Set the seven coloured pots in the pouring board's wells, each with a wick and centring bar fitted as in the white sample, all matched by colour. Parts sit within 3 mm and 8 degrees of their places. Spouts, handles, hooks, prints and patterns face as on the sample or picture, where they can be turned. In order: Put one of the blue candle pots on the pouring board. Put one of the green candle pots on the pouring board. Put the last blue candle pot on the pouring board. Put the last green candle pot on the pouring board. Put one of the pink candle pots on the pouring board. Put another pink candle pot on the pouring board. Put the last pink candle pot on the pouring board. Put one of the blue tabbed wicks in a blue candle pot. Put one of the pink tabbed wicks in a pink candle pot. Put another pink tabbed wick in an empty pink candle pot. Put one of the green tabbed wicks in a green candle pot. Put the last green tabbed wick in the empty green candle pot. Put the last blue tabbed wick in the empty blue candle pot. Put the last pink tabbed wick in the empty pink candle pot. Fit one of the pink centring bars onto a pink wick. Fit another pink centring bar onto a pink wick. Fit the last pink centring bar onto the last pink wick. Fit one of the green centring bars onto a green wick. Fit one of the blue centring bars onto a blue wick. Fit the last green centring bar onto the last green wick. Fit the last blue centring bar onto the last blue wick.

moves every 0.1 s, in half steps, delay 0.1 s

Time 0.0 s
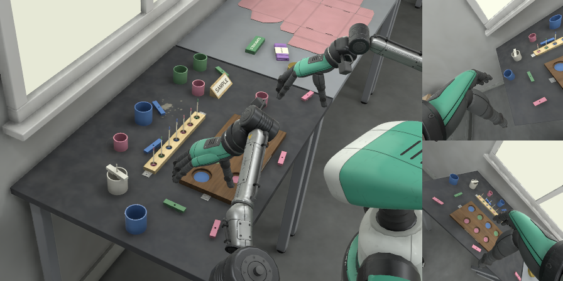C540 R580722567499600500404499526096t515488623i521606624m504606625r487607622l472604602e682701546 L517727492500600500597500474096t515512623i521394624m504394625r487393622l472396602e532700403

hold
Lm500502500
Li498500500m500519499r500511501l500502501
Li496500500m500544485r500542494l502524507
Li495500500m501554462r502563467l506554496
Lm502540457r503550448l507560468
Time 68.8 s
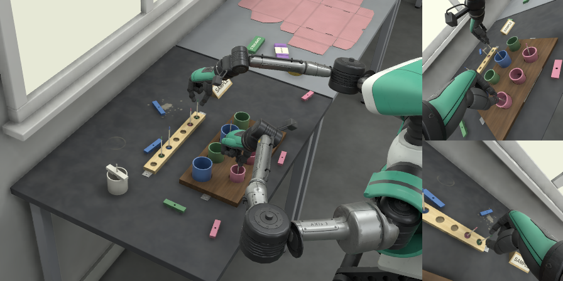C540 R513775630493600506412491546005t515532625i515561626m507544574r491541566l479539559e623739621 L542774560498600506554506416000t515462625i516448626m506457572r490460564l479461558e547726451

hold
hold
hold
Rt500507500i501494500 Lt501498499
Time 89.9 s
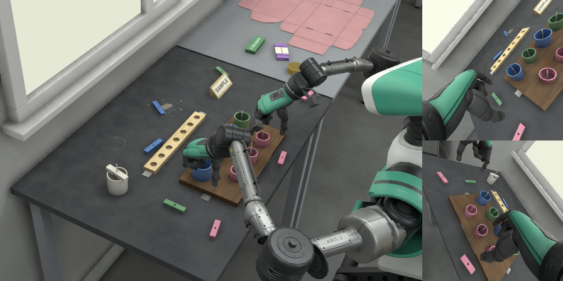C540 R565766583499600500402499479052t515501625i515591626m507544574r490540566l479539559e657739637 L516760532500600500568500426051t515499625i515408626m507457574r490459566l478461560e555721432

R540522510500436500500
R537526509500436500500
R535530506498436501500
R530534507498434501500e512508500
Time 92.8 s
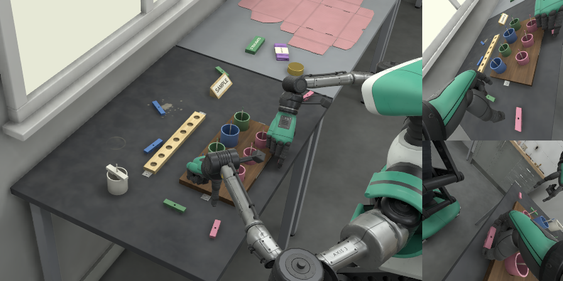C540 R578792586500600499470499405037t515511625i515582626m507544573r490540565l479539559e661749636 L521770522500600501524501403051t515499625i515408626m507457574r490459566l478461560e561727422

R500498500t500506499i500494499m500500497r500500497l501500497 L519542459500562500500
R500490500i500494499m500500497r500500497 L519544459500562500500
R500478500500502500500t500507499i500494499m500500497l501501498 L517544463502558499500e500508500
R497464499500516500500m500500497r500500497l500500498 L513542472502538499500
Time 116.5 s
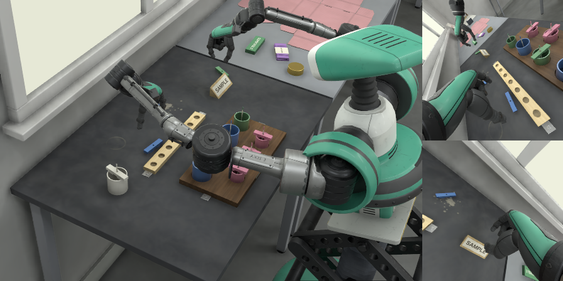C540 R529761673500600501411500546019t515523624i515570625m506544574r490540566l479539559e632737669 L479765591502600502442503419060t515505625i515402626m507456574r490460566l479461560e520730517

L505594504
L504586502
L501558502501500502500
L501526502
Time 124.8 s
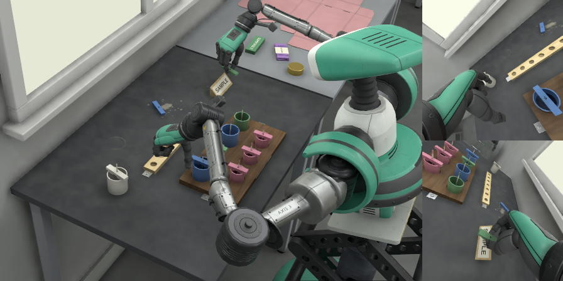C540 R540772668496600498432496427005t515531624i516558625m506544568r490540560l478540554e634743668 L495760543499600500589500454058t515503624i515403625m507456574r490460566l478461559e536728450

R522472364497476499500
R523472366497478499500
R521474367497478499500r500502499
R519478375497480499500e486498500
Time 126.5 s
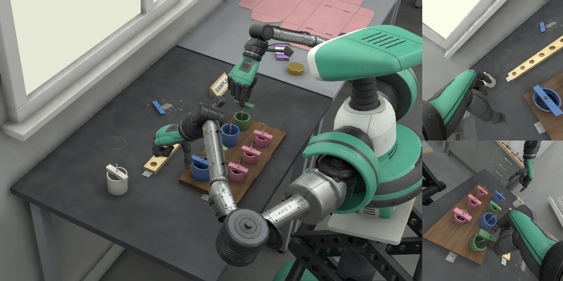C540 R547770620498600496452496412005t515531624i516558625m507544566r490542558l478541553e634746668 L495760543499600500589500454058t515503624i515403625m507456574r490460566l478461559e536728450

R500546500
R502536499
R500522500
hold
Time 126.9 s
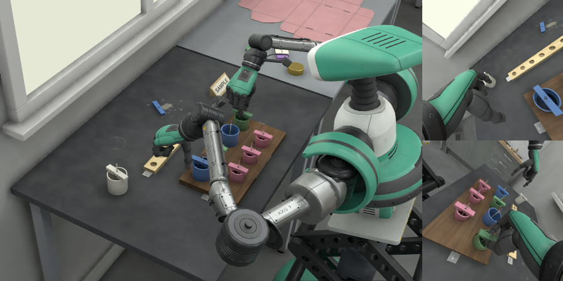C540 R547778620498600496451496413005t515531624i516558625m507544566r490542558l478541553e635748667 L495760543499600500589500454058t515503624i515403625m507456574r490460566l478461559e536728450

R500502500
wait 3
R501498497
R502498496
hold
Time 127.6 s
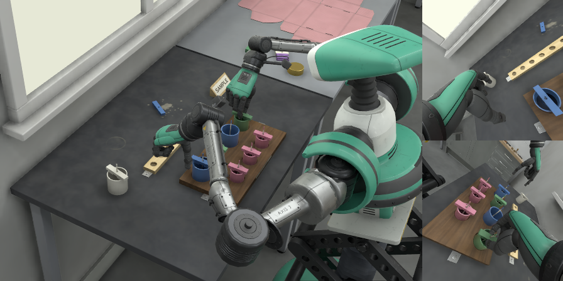C540 R547779619498600496451496413005t515531624i516558625m507544566r490542558l478541553e635748667 L495760543499600500589501454058t515503624i515403625m507456574r490460566l478461559e536728450

R502500499
hold
hold
Rt501505499i501496499
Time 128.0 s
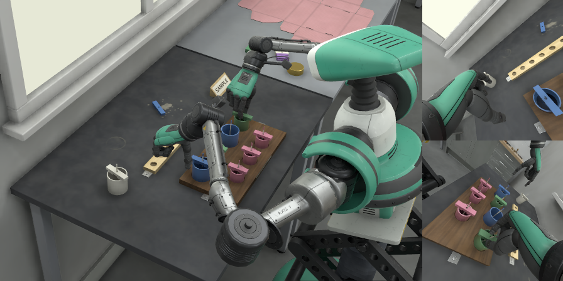C540 R547779619498600496451496413005t515531624i516558625m507544566r490542558l478541553e635748667 L495760543499600500589501454058t515503624i515403625m507456574r490460566l478461559e536728450

Rt500502500i500499500
Rt500499500i500501500
Rt500499500i500501500
Rt500498500i500502500
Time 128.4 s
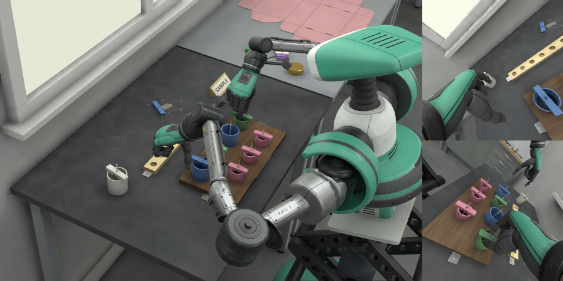C540 R547779619498600496451496413007t515530625i516559625m507544566r490542558l478541553e635748667 L495760543499600500589501454058t515503624i515403625m507456574r490460566l478461559e536728450

R500496500t500497500i499502500
R500482500t500494500i499507500m500500501r500499501l500500501
R500462500499502498500t500490500i499512500m500499503r500500502l501498503
R496438500499508498500t500486500i499517500m500498504r500500502
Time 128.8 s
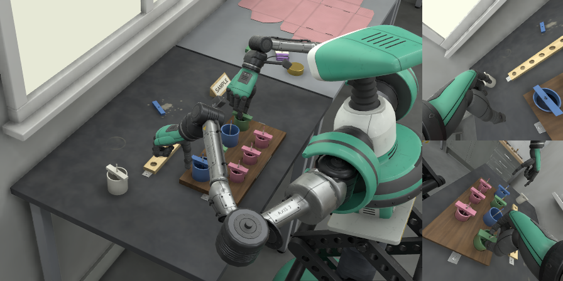C540 R547777619498600496451496413014t515525625i515564625m507544566r490542559l478541553e635747668 L495760543499600500589500454058t515503624i515403625m507456574r490460566l478461559e536728450

R488422503500518500500t500484500i500518500m500498504r500497504l501499503e489472505
R470436510500536500500t500482500i500518500m500501505r500497504l500500502
R453462516502554499500t500482500i500518500l500500502
R438494521501562497500t500486500i500514500m500501503r500500502l500500502
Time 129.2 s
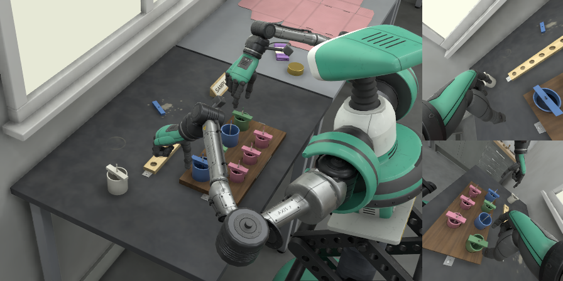C540 R543764620498600496436496423045t515505625i515587626m507543572r490539563l479539557e632743668 L495760543499600500589501454058t515503624i515403625m507456574r490460566l478461559e536728450

R431510523500564500500t500493500
R430524524500564500500r500501501l500500502
R430524524502564499500r500501501
R429524522502564499500r500501501
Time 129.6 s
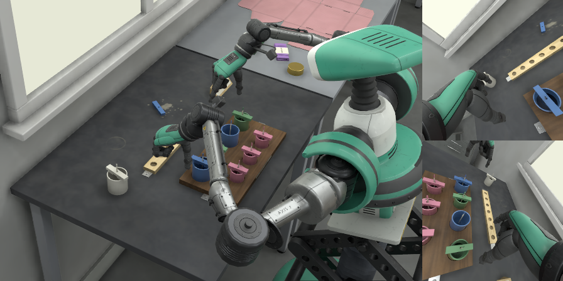C540 R529766625498600497409497458061t515495625i515598626m507543574r490540565l479539559e625743667 L495760543499600500589500454058t515503624i515403625m507456574r490460566l478461559e536728450

R429526522502566499500
R430526524503566501500
R430526524503564501500
R430526524503564501500e434500471
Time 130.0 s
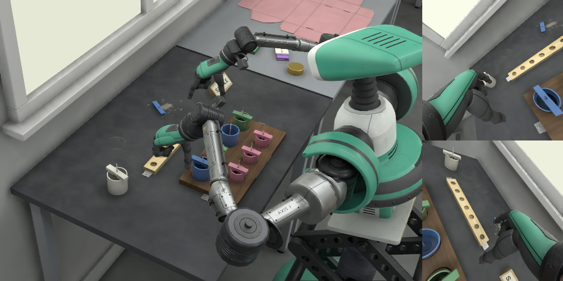C540 R515771630498600499400498502061t515495625i515598626m507543574r490540566l479539560e614745663 L495760543499600500589501454058t515503624i515403625m507456574r490460566l478461559e536728450

R429526522502566499500e429498465
R430524524502566499500
R430526521502564499500
R431526523502564499500
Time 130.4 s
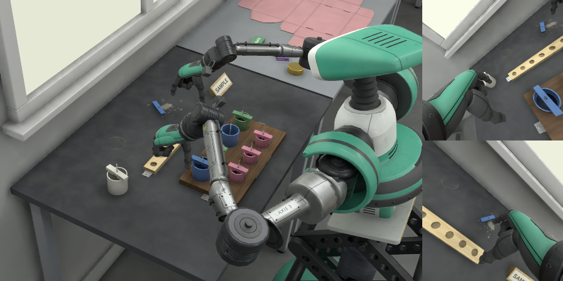C540 R501776635499600500411499546061t515495625i515598626m507543574r490540566l479539560e599744654 L495760543499600500589501454058t515503624i515403625m507456574r490460566l478461559e536728450

R430526524502564499500
R430528524503566498500
R433530522504562500500
R452532514503542501500
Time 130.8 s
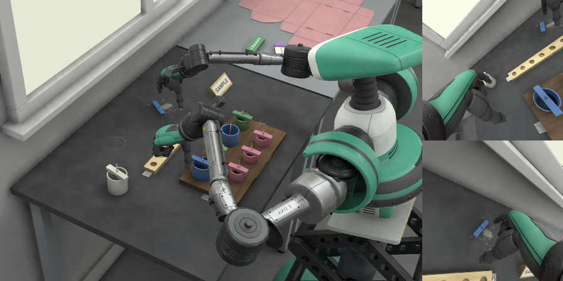C540 R486781640500600501440499580061t515495625i515598626m507543574r490540566l479539560e582742637 L495760544499600499589501454058t515503624i515403625m507456574r490460566l478461559e536728450

R470530510503520501500
R487520506
R497508502
hold
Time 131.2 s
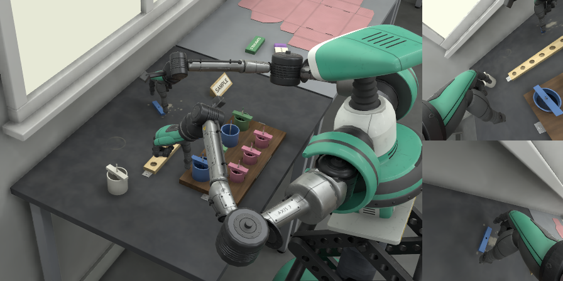C540 R481785642500600503452498588061t515495625i515598626m507543574r490540566l479539560e578742630 L495760543499600500589501454058t515503624i515403625m507456574r490460566l478461559e536728450

hold
hold
R500514500
R500528500500498500500
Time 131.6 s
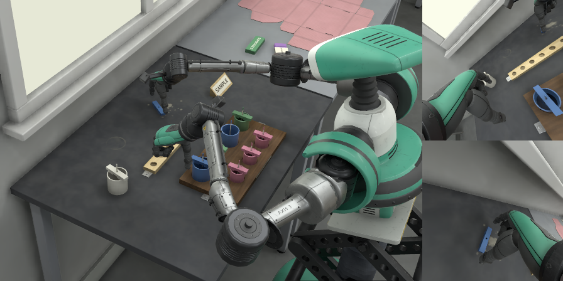C540 R481786642500600503452497588061t515495625i515598626m507543574r490540566l479539560e578742630 L495760543499600500589501454058t515503624i515403625m507456574r490460566l478461559e536728450

R502532499
R501524502
R500514500
hold
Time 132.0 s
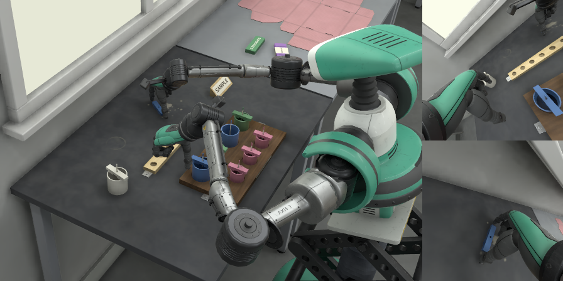C540 R481791642500600503451497587061t515495625i515598626m507543574r490540566l479539560e579745630 L495760543499600500589500454058t515503624i515403625m507456574r490460566l478461559e536728450

hold
hold
R503498501t500503500i500495500
R504498502501502502500t500509500i500490500
Rt500510499i500490499
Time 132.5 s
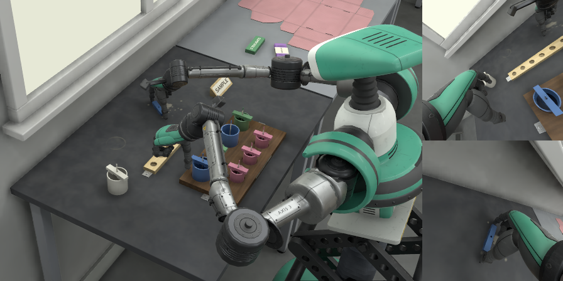C540 R481791642499600503451497587054t515499625i515592626m507543574r490540566l479539560e579745630 L495760543499600500589500454058t515503624i515403625m507456574r490460566l478461559e536728450

Rt500509499i500492499
Rt500499500i500501500
R500498500t500501501i500496501l500500499
Rt501504501i501493501m500500497r500500497l501500497
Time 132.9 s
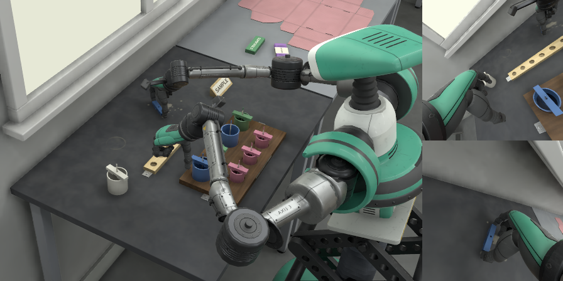C540 R481791642499600503452497588048t515503625i515588625m507543574r490540566l478539560e579745630 L495760543499600500589500454058t515503624i515403625m507456574r490460566l478461559e536728450

Rt501506500i501492500
R500492500t500507500i500495500m500500497r500500497l501500497
R502482499500498500500m500500497r500500497l500500497
R512464490500496500500i500495500m500500497e512486526
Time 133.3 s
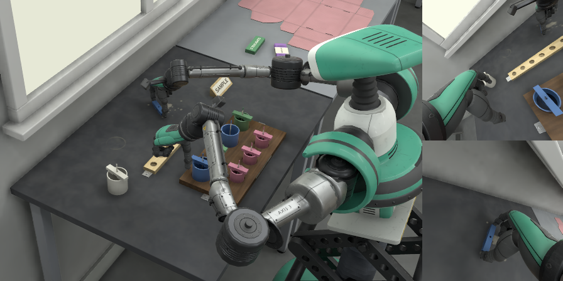C540 R481790642499600503451497587047t515503625i515587626m507543570r491540562l479539556e579745631 L495760543499600500589500454058t515503624i515403625m507456574r490460566l478461559e536728450

R529450479500490500500m500500497r499500497l500501498
R558446458500482500500
R582450440500474500500m500501498r500501498l500501499 L502498499
R599454429499470498500
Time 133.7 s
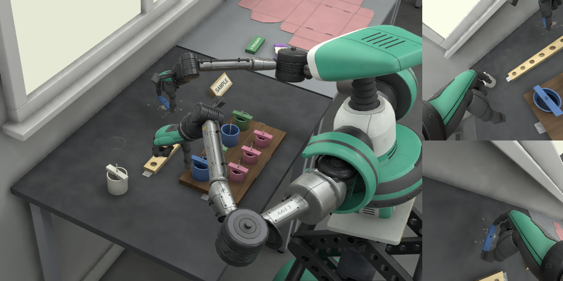C540 R491780634498600504442496581047t515504625i515587626m507544567r490541559l479540554e587744642 L495760543499600500589501454058t515503624i515403625m507456574r490460566l478461559e536728450

R606454424499468498500e559502557
R607456422499468498500e553496549
R608456421499468498500e545494540
R607456422498468497500e537496531
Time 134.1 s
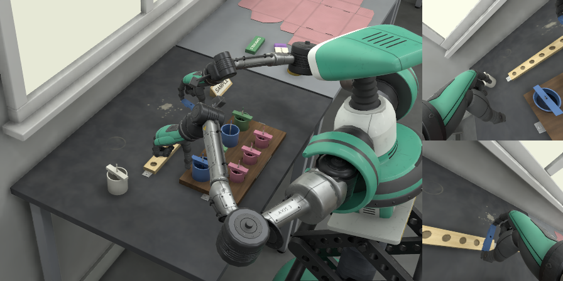C540 R513772618497600503425496567047t515504625i515587626m507544566r490541558l479540553e598744653 L495760543499600500589500454058t515503624i515403625m507456574r490460566l478461559e536728450

R605454423498466497500e529494522
R598460427501468497500e523490516
R588468434501472497500e517474515
R564484452e510474512
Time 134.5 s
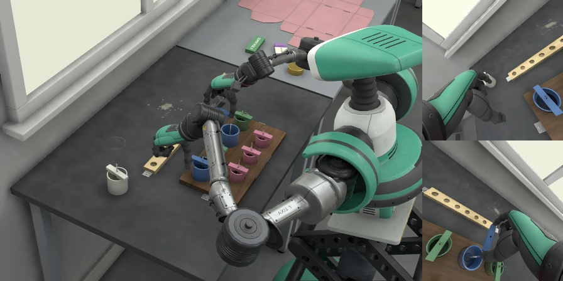C540 R532764604497600503413496549047t515504625i515587626m507544566r490541558l479540553e603742657 L495760543499600500589501454058t515503624i515403625m507456574r490460566l478461559e536728450

R538502471498492497500e506488506
R517510486
hold
hold
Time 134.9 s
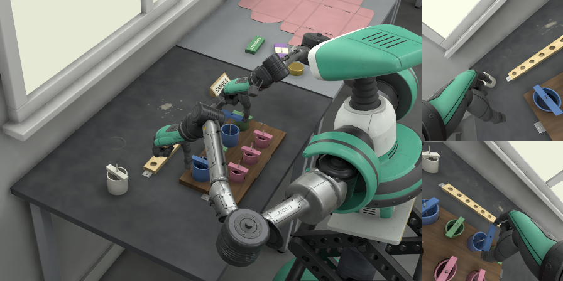C540 R538764600499600502411498546047t515504625i515587626m507544566r490541558l479540553e604740658 L495760543499600500589500454058t515503624i515403625m507456574r490460566l478461559e536728450

R500498500
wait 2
R498508501
R499518503
R499528503
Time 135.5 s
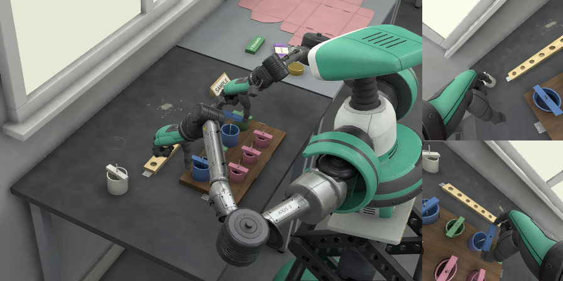C540 R537765600499600501411498546047t515504625i515587626m507544566r490541558l479540553e604741658 L495760543499600500589501454058t515503624i515403625m507456574r490460566l478461559e536728450

R500534500501502502500
R500540500
R500542500
R502534499498500501500
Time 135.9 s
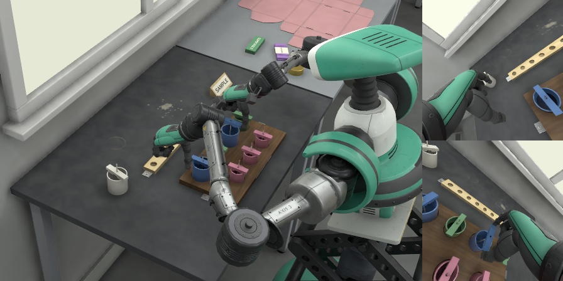C540 R537773600498600502412498547047t515504625i515587626m507544566r490541558l479540553e606745658 L495760543499600500589501454058t515503624i515403625m507456574r490460566l478461559e536728450

R502522499
R500510500
hold
hold
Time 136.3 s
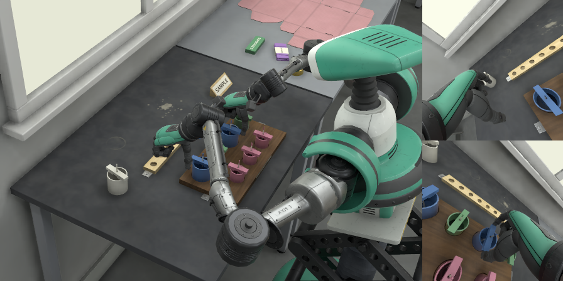C540 R537777600498600501412497547047t515504625i515587626m507544566r490541558l479540553e607746658 L495760543499600500589501454058t515503624i515403625m507456574r490460566l478461559e536728450

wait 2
Rt500503500i500497500
Rt500499500i500499500
Ri500501500
Rt500498500i500502500
Rt500498500i500503500
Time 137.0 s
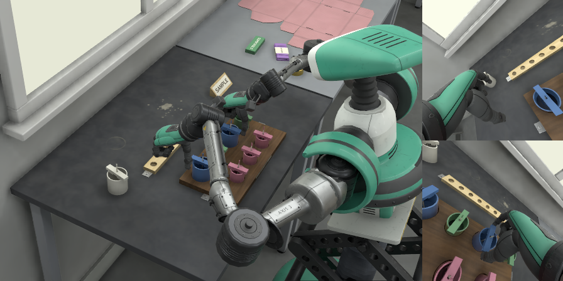C540 R537777600498600501412497547050t515502624i515588626m507544566r490541558l479540553e607746658 L495760543499600500589501454058t515503624i515403625m507456574r490460566l478461559e536728450

R502498499t500497500i500503500
R502486499t500492500i500510500m500499503r500500502l500500502
R500470500t500494500m500499505r500498503l500499504
R499444503m500500506r500498504
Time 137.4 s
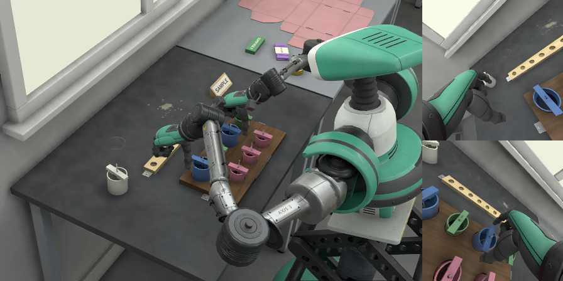C540 R537774600498600501412497547062t514494625i515598626m507543569r490541560l478540555e606745658 L495760543499600500589500454058t515503624i515403625m507456574r490460566l478461559e536728450

R501422509m500500505l501499504e489460502
R504408528r500500502l500500502e507438515
R509410551r500500502l500500502e531434525
R512426571e550452530
